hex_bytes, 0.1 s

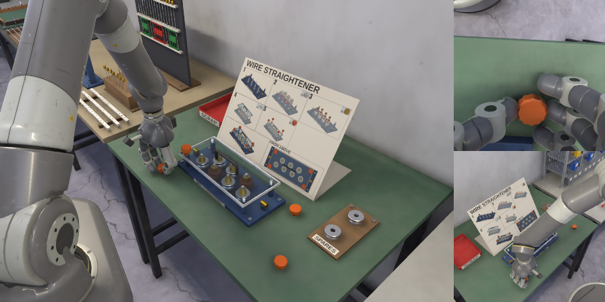R -225 695 862, 0 100 0, -63 0 78, 26, tips 0 -23 175, 30 16 176, 0 26 179, -30 16 176. Base. Camera 725, -2 60 80, 100 4 0

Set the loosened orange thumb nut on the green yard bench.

80080380C800800800EC3800800800800800800800800800800800800800800800
